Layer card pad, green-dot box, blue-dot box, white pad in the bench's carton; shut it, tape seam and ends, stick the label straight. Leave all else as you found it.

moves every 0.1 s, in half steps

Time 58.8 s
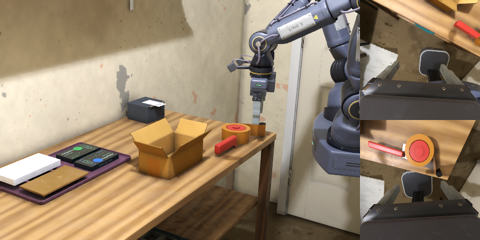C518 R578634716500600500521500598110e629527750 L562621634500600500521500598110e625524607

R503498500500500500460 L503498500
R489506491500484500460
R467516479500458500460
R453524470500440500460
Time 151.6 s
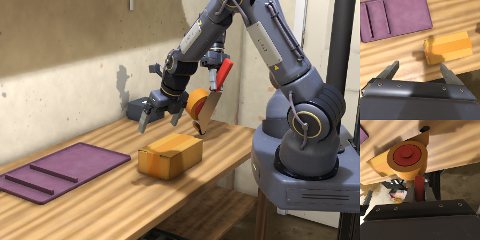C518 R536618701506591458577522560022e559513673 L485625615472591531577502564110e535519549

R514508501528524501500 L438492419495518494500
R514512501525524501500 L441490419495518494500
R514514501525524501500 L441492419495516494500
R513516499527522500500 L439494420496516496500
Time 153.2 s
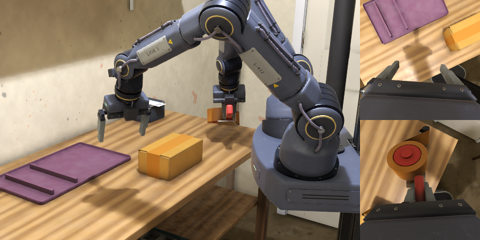C518 R547643703508593537600494495022e538520647 L463622588484594530588500547110e526530526

R520552501530524500500e399592465
R517556498528524501500e404608458
R518554499528524501500e417616446
R518552499528524501500e432626430
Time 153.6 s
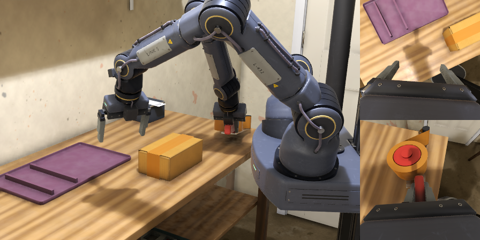C518 R551655703517583553597496476022e517542639 L463622588484594530588500547110e526530526

R517548498527520500500e450624420
R510538496520512498500e474598434
R506528497513504499500e488572449
R503520500509500497500e496560452
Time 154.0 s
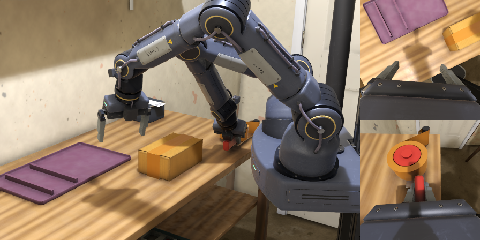C518 R554667703525572564593500463022e509563626 L463622588484594530588500547110e526530526

R503514500507500496500e500548456
Re502524476
R500500500501498501500e500504497
R500498500501500501500e502500496
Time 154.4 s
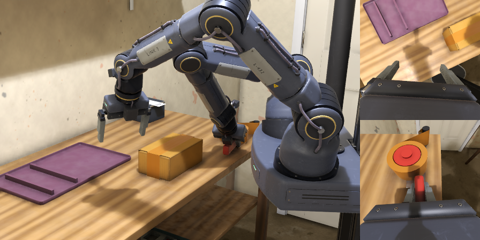C518 R554669703527570566593500463022e509570621 L463622588484594531588500547110e526530526

Re501498499
hold
hold
hold
hold
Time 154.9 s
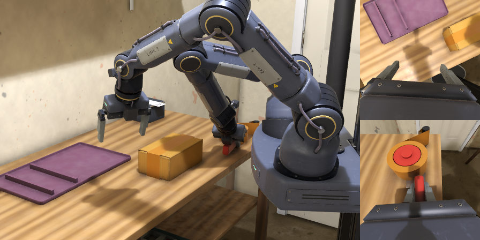C518 R554669703527570566593500463022e509569622 L463622588484594531588500547110e526530526

R504498502 L503498500
L504498502
hold
hold
hold
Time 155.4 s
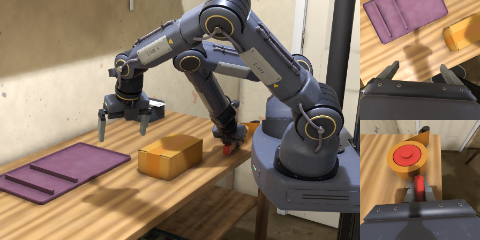C518 R554669703527570566593500463022e508569622 L464622589484594531588500547110e526530526

R501500501500500500533
hold
hold
hold
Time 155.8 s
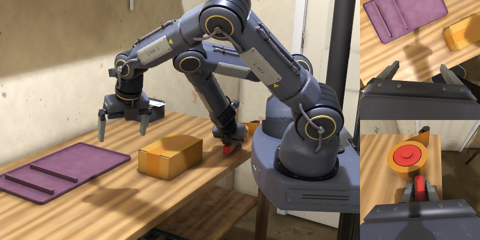C518 R554669703527570567593500462040e508570622 L464622589484594531588500547110e526530526

hold
hold
hold
hold
R496462490
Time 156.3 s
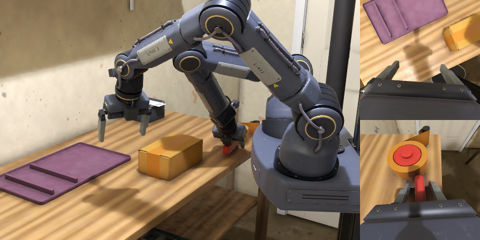C518 R554669703527570566593500463055e508569622 L464622589484594531588500547110e526530526

R489424483501496499485
R475410493504488493500 L501498499
R460410516509480486500
R449412531512474481500
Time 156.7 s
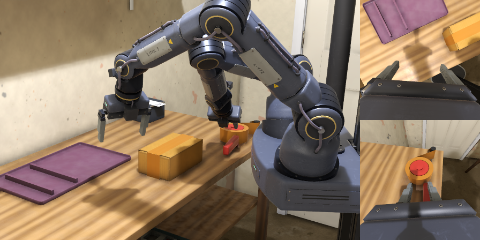C518 R547648704524565572596495473040e520563602 L463622589484594531588499547110e526530526

R446420539512470478500
R447438549514464474500
R447456558518458470500
R450474563521452467500
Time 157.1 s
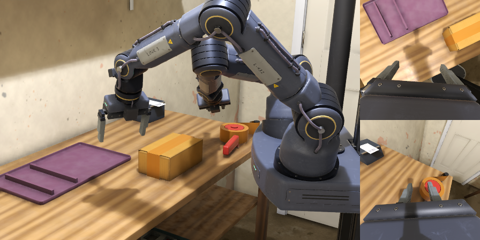C518 R536637713516554583598478496040e522567597 L463622589484594531588500547110e526530526

R452486566520448465500
R452494569520446462500
R452496569520448462500
R452496566521446464500
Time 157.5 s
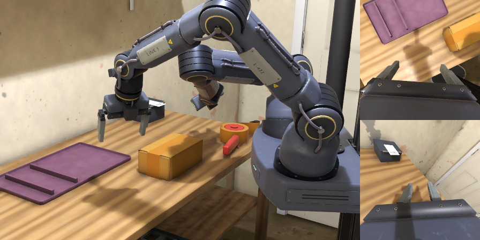C518 R524635730491538592580447530040e514573608 L463622589484594531588500547110e526530526

R451496565521446464500
R451496565520446465500
R450496563518446464500
R453498561518448464500e478570576
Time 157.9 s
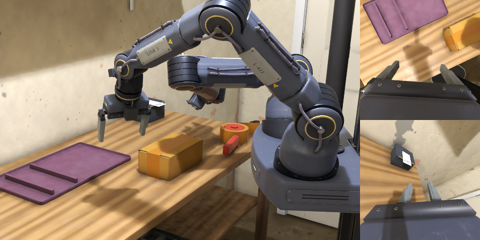C518 R513634744464531588546424546040e506584624 L463622589484594531588500547110e526530526

R451500562521446464500e482576580
R453500561521446464500e488566590
R455500558520448465500e497562590
R454506559520446462500
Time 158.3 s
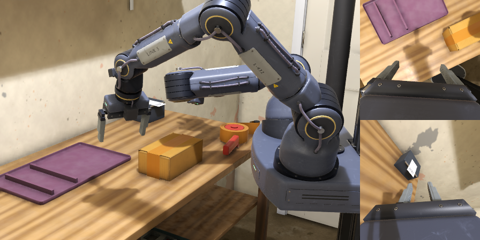C518 R503634755443532575509411545040e503599643 L463622589484594531588500547110e526530526

R454516556520446462500
R457534556520448465500
R461550552518452470500
R479536530511470482500
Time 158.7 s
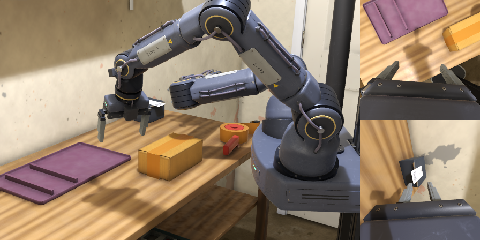C518 R492643769426542553467409526040e507611663 L463622589484594530588500547110e526530526

R495510510504490493500
hold
hold
hold
hold
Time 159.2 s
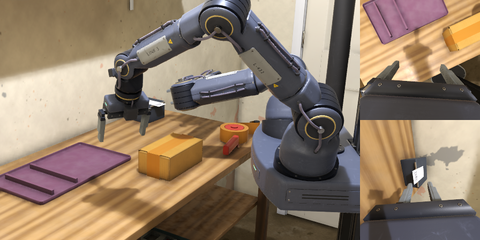C518 R492643769426542552465409524040e508612666 L463622589484594530588500547110e526530526

Re496484501
Re490452510
R501498499e487420518
Re492410527
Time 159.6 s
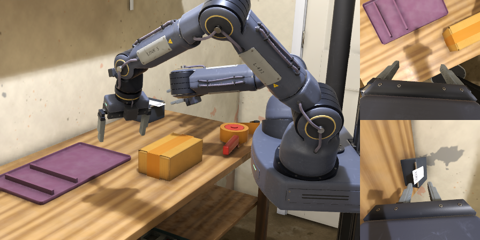C518 R492644769426542552466409524040e507603668 L463622589484594530588500547110e526530526

Re499408531
Re505412531 Le497502500
Re512414533
Re520418539
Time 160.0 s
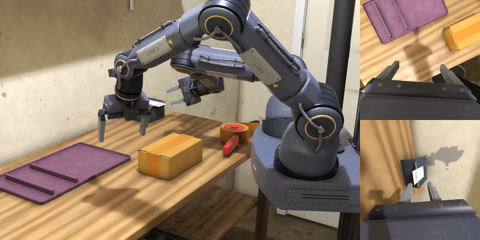C518 R492644769426542552466409524040e508583675 L463622589484594530588499547110e526530526

Re526422539
Re531426539
R503498497e538430544
Re544434547
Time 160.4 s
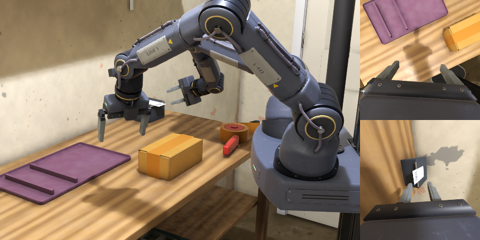C518 R492644769426542553466409524040e515566684 L463622589484594530588500547110e526530526

Re547444544
Re541454535
hold
hold
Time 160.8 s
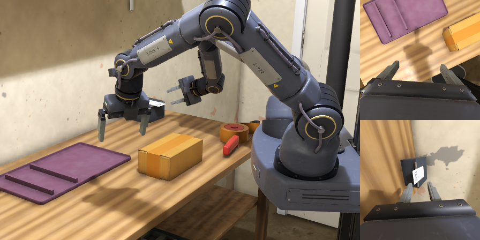C518 R492644769426542552466409524040e523558691 L463622589484594530588500547110e526530526

hold
R501496499
hold
R491506503
R476522509
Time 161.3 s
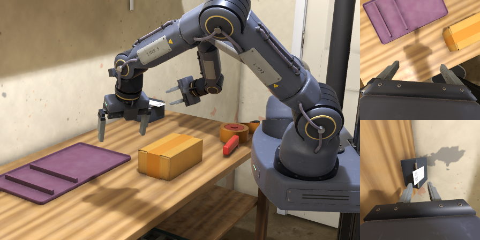C518 R490645770426542552465409524040e522558692 L463622589484594530588500547110e526530526

R465530516
R467528517
R470520514
R474510516
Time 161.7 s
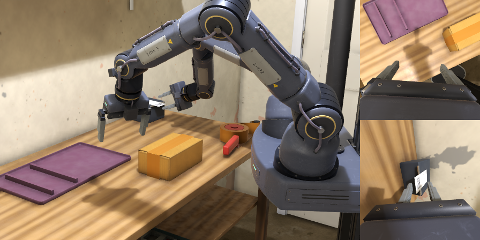C518 R483651774426542552465409524040e520566693 L463622589484594530588500547110e526530526

R484502512
R494498503
hold
R503498497500500500460
R501498499
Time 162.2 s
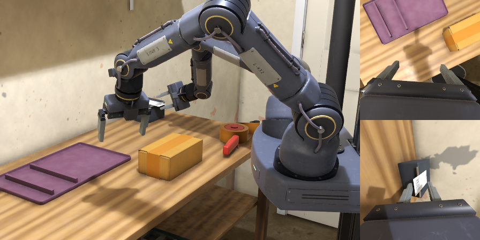C518 R481651775426542552465409524040e520567694 L463622589484594530588500547110e526530526

hold
hold
hold
hold
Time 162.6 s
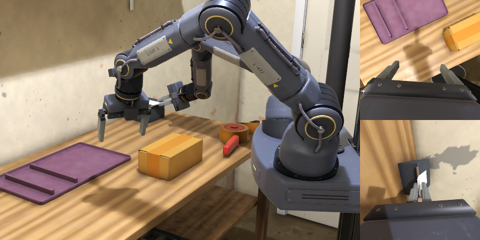C518 R481652775426542552465409524002e520567694 L463622589484594530588500547110e526530526

hold
hold
R501496499
hold
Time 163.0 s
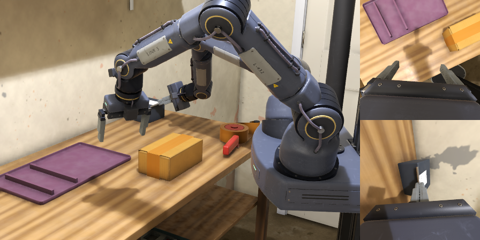C518 R481651775426542552465409524000e520567694 L463622589484594530588500547110e526530526

hold
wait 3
R501496499 L503498497
hold
hold
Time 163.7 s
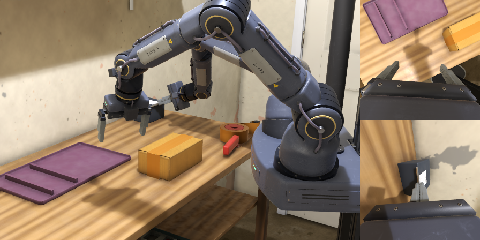C518 R481651775426542552465409524000e520567694 L464622589484594530588500547110e526530526

R503492497
R506472495
R510450490
R516424479
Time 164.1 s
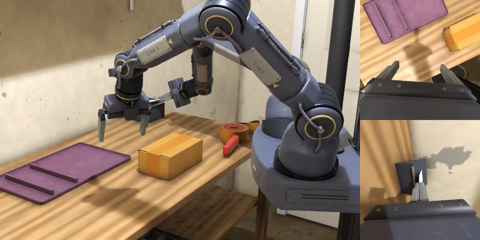C518 R482646774426542552465409524000e521562692 L463622589484594530588500547110e526530526

R523414463
R522438433499500499500
R516468406497500497500
R511488394497498497500
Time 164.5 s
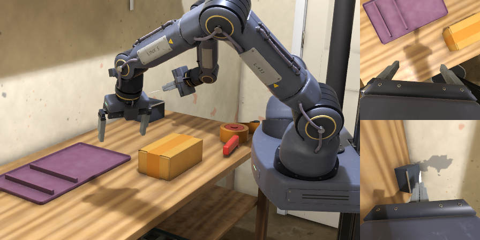C518 R486633760427544552464410525000e524545683 L464622589484594530588500547110e526530526

R511496391497498497500e494466438
R512500390497498497500e491472435
R512502390499498496500
R512502390499498496500
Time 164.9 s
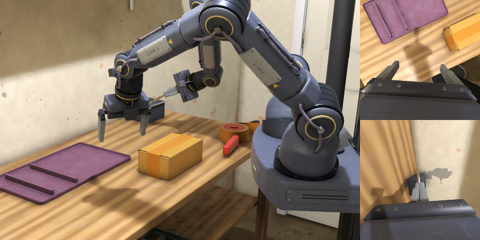C518 R488633739427546550462411526000e523538669 L463622589484594530588500547110e526530526

R512500393497498497500
R512500390497498497500
R512502393497498497500
R512502393497498497500
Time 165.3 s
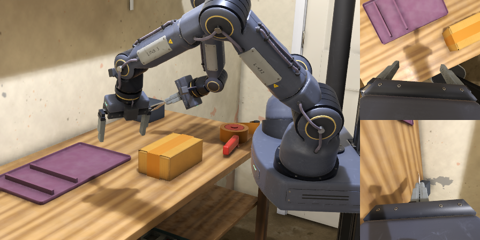C518 R491633713428549548459413528000e524533654 L464622589484594530588500547110e526530526

R511500391499498496500
R511500391499498496500
R512502393497498497500
R514502394496498496500
